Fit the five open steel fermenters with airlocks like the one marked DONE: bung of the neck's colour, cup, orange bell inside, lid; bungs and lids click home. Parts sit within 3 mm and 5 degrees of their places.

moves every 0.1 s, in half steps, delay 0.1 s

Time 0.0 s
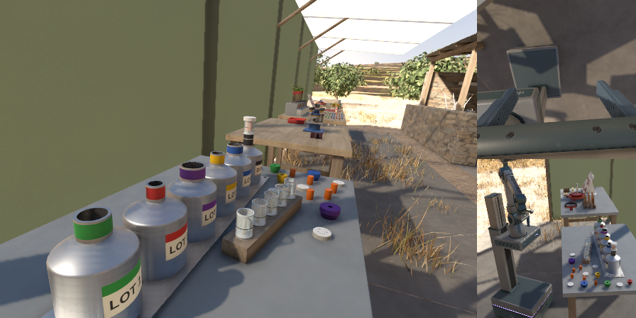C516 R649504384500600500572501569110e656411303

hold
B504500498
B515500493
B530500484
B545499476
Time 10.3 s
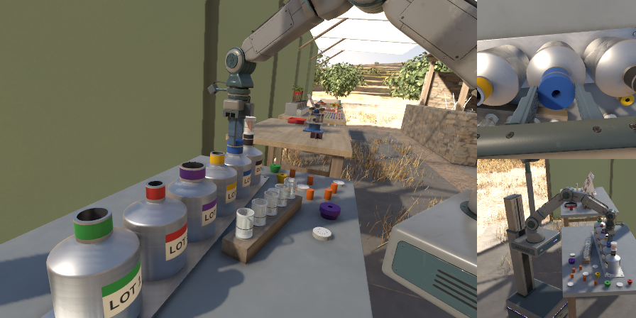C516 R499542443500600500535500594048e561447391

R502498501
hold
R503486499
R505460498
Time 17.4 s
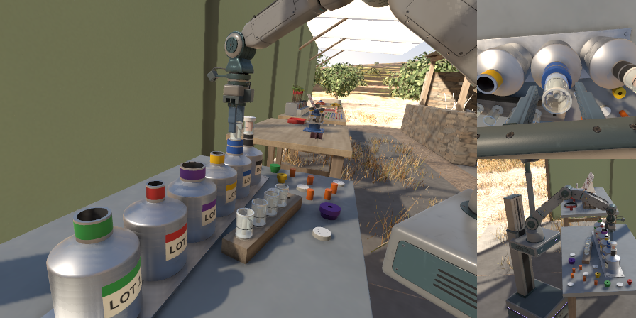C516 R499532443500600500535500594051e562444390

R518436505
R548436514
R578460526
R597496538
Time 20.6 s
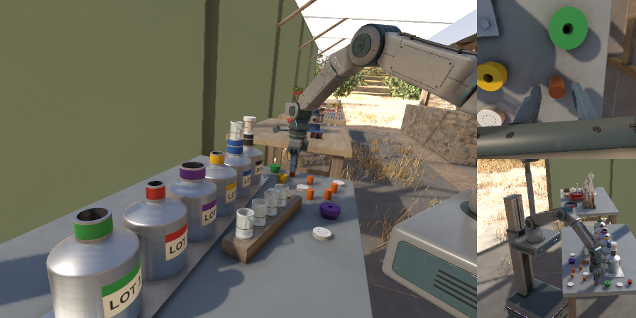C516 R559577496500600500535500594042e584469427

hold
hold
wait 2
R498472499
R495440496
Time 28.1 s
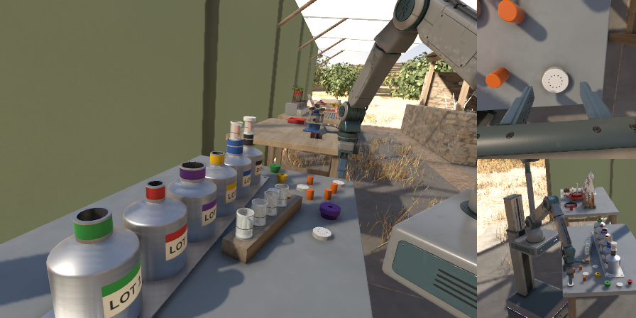C516 R600573479500600500535500594063e605448421

hold
R500522500
R498542499
R498552499
R498542499
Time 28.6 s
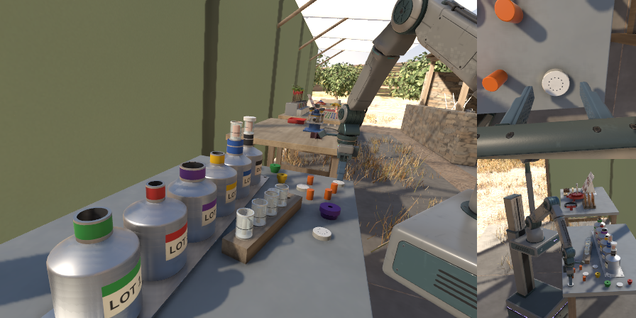C516 R599577479500600500535500594063e604450423

R501524498
R500510500
hold
R500500500500500500467
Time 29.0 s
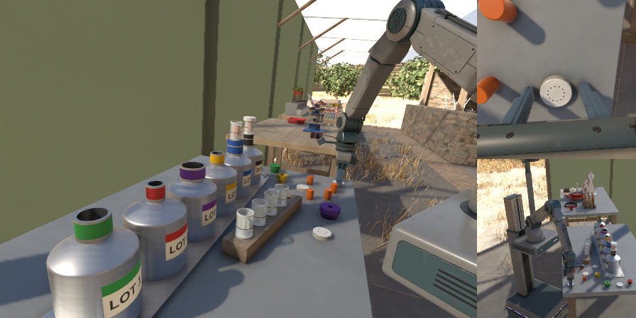C516 R599583479500600500535500594063e604454426

hold
hold
hold
hold
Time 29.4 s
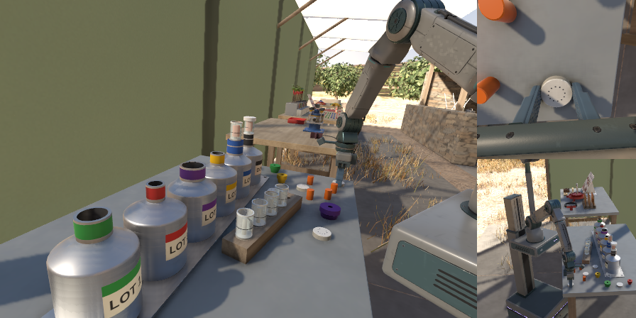C516 R599583479500600500535500594042e604454426

hold
R493474497
R483448493
R461426485
R438422476
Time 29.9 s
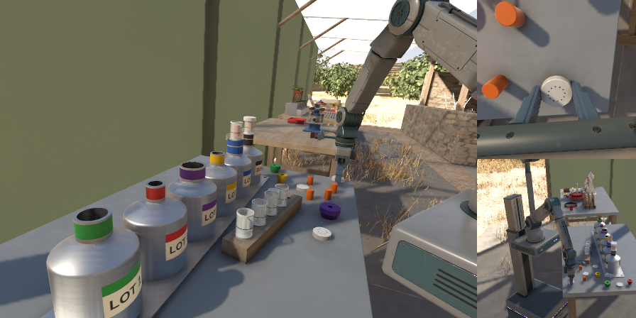C516 R597576478500600500535500594042e604451423

R420422473
R415426471
R413430469
R412434468
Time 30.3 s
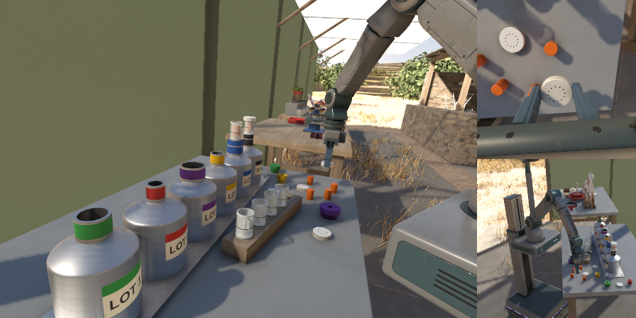C516 R582561472500600500535500594042e597441413

R408436466
R407436468
R407438468
R408440466
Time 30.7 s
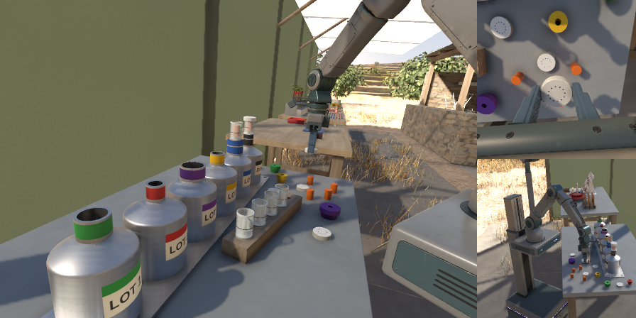C516 R563548466500600500535500594042e590435403

R405442468
R405442468e465494463
R405444468e464496467
R404444465
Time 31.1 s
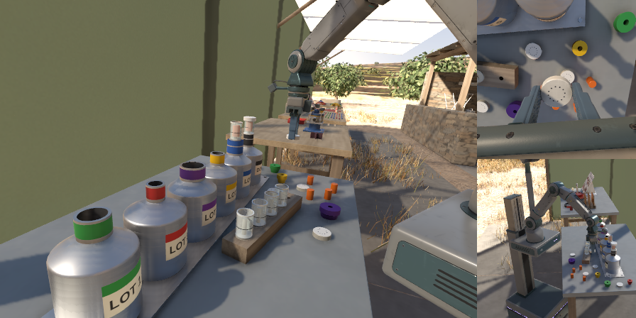C516 R544536459500600500535500594042e584432396

R404446465
R402448464
R402450466
R400452465
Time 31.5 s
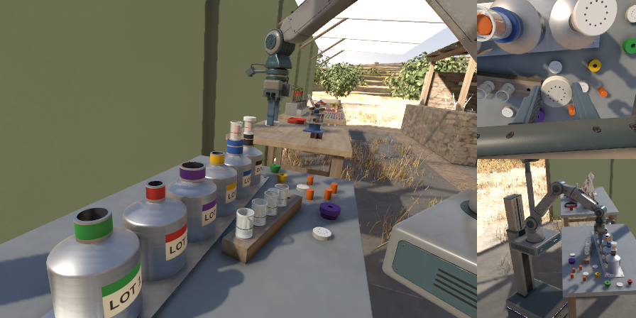C516 R525525452500600500535500594042e578433390

R402458466
R404464465
R419482471
R440498479
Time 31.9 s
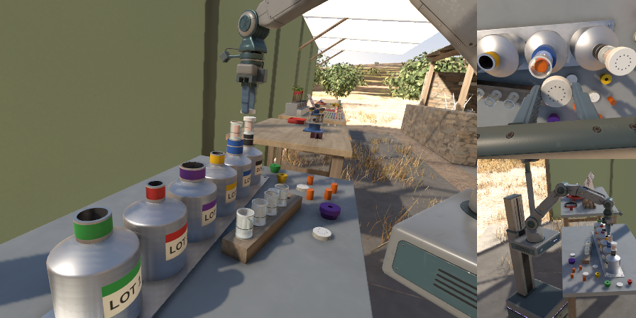C516 R505517445500600500535500594042e569437388

R468506490
R487502495
hold
hold
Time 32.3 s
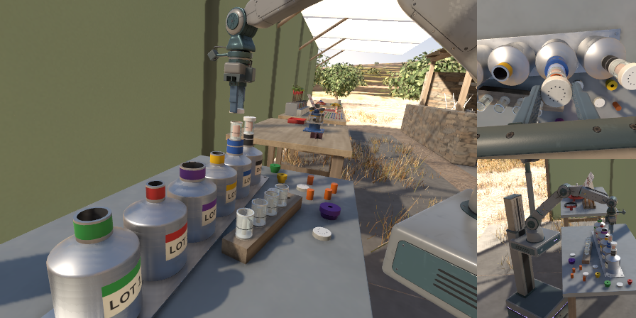C516 R499518443500600500535500594042e565441388

hold
R502512501
R502524501
R502532501
R499530502
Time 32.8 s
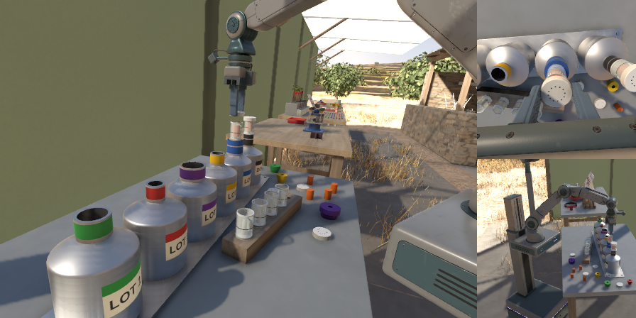C516 R499521443500600500535500594042e565441388

R500526500
R500522500
R500516500
R500514500
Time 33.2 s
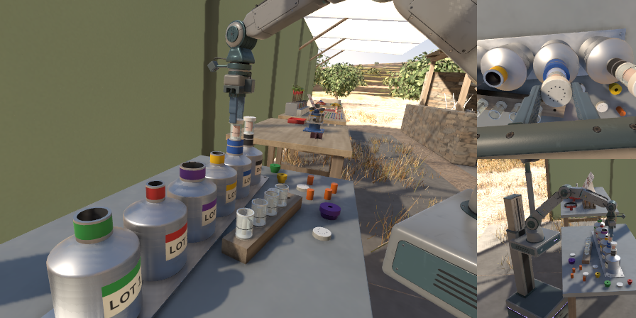C516 R499526443500600500535500594042e564442389

R500516500
R500524500
R500530500
R500534500
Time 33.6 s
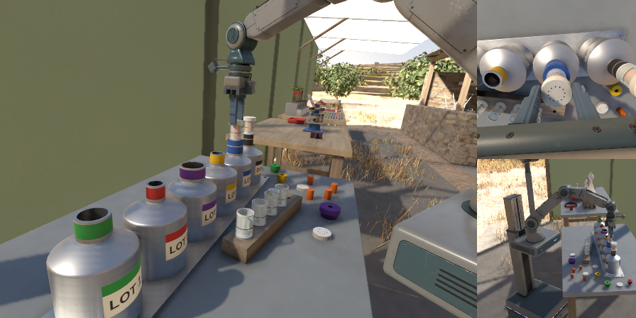C516 R499526443499600501535500594042e563442389

R500534500
hold
hold
R500518500
R502506501499500497516
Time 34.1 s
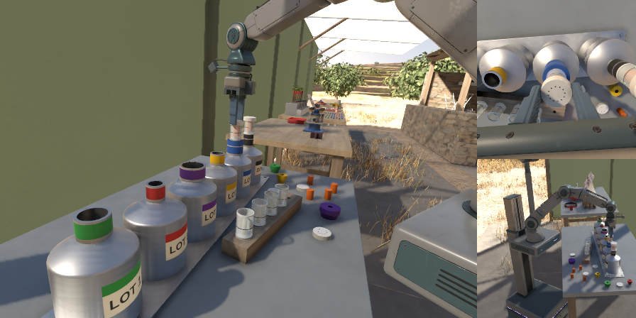C516 R499526443499600501535500594042e563442389

R502502501
hold
hold
R500494500
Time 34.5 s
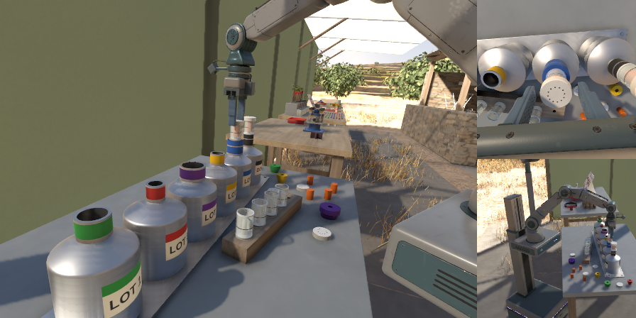C516 R499527443500600500535500594058e564442389

R500472500
R508450501
R539448504
R572466509
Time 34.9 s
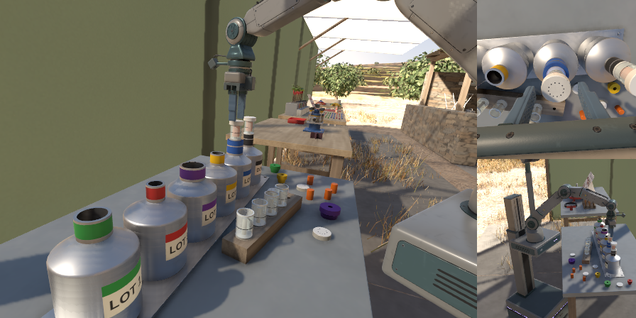C516 R500522443500600500535500594058e565441388

R592502516
R594534524
R588560532
R581568540
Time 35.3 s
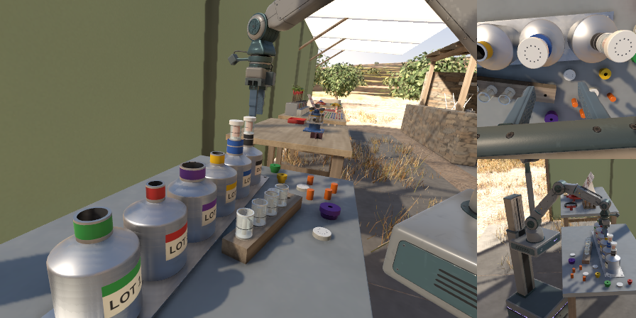C516 R516521446500600501535500594058e574433387

R573574545
R564578551
R558580555
R554580560e494540549
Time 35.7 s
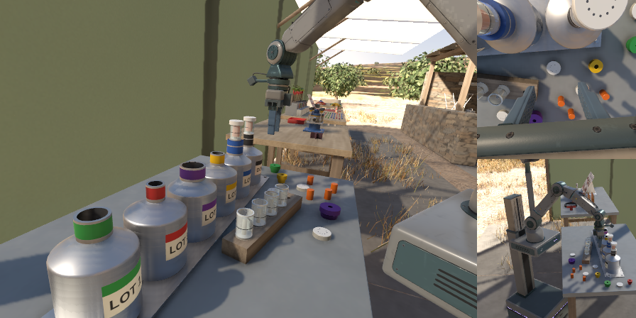C516 R531535455500600500535500594058e578435394

R547582561
R540584563
R533586564
R528584560
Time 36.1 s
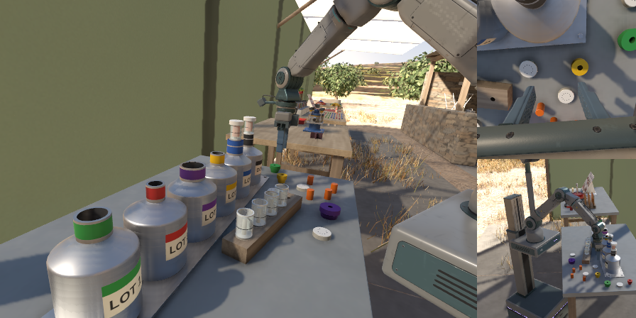C516 R540552467500600500535500594058e577444404

R518574548500500500500
R512560530
R505534515
R502512505
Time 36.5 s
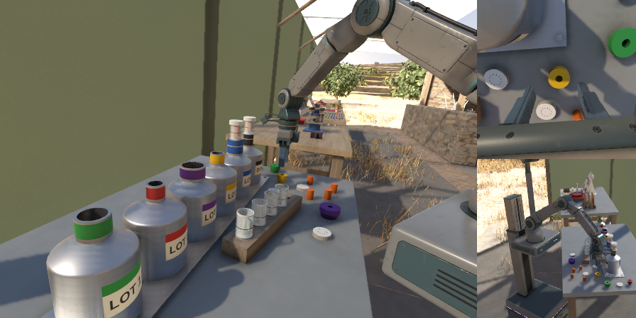C516 R545567477500600500535500594058e576455415

hold
hold
hold
R501524498
R501546498
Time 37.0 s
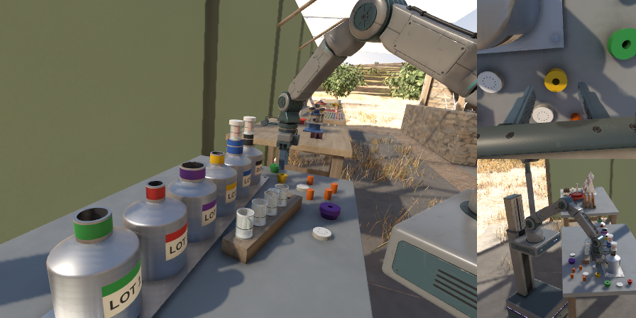C516 R545568478500600500535500594058e576456415

R501556498
R500544500
R500526500
hold
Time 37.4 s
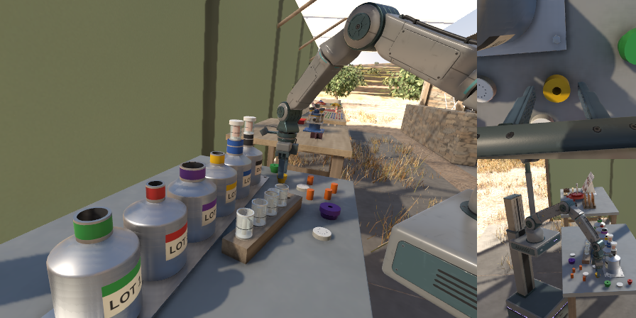C516 R545578477500600500535500594058e575461418

hold
R501498498500500500467
hold
R500500500
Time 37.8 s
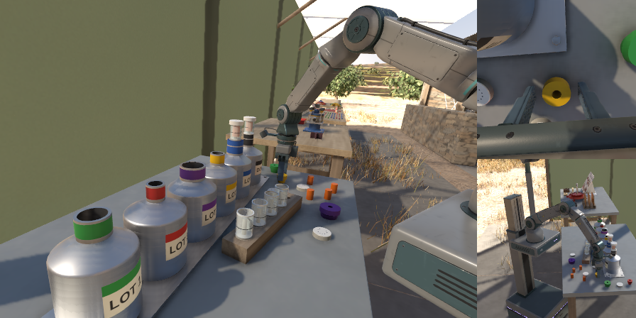C516 R545579477500600500535500594046e575462418

hold
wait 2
R498474495
R495446485
R487424463
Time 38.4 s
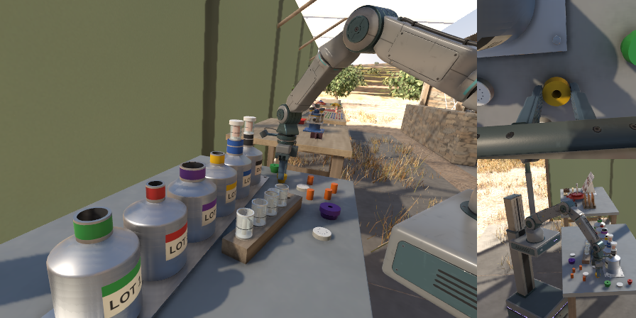C516 R545578477500600500535500594036e575461418

R481422439
R470426422
R464430415
R456438414
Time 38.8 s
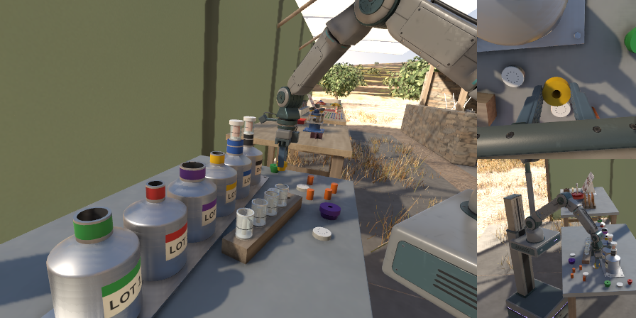C516 R541563467500600500535500594036e576448408

R452442413
R446444413
R443446416
R437448420
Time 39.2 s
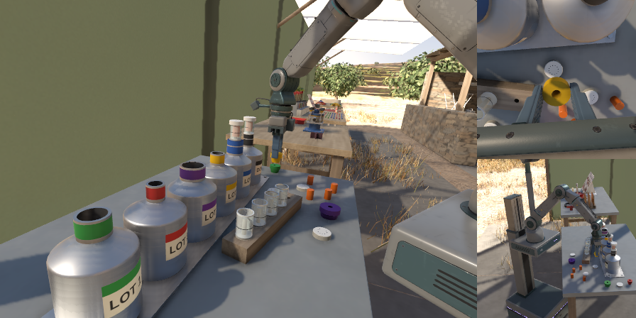C516 R532550449500600500535500594036e574438394

R432452422
R424452425
R420456428e476494452
R416458433
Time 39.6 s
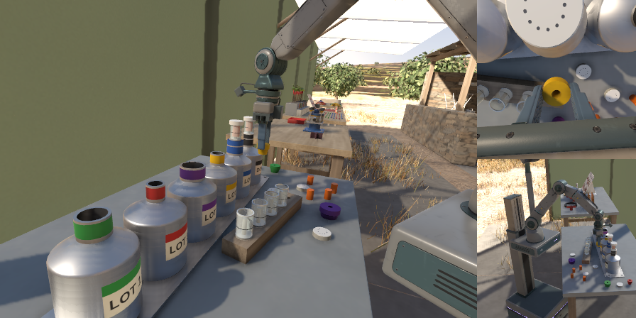C516 R518540433500600500535500594036e572433384

R413462436
R409466441
R411474448
R422486459
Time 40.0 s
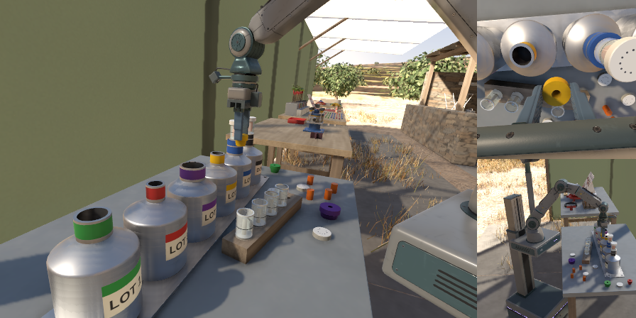C516 R501532420500600500535500594036e566434376

R441498471
R467504485
hold
hold
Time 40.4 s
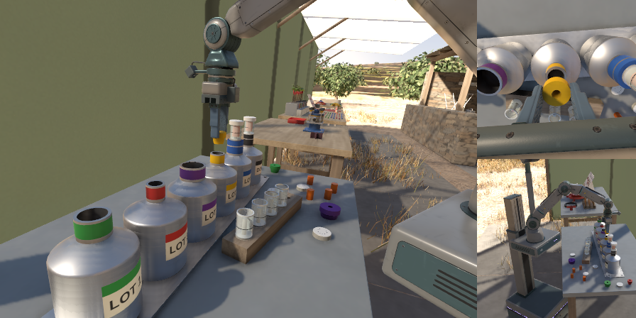C516 R488531414501600500535500594036e559439374

hold
hold
R500522500
R502542501
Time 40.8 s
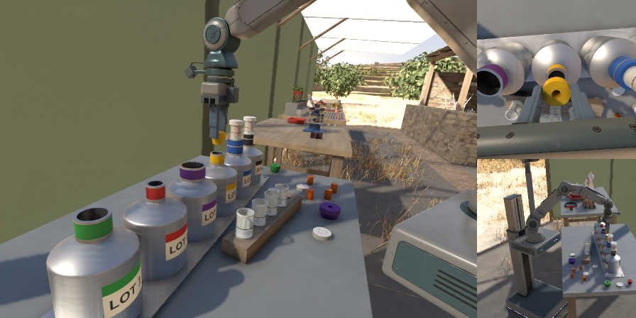C516 R488531414500600500535500594036e559439375

R500552500
R500542500
R502532501
R500528500
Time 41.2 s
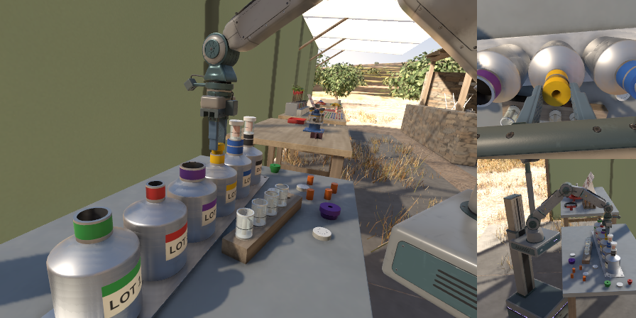C516 R488540414500600500535500594036e557442376

R500526500
R500536500
R500538500
hold
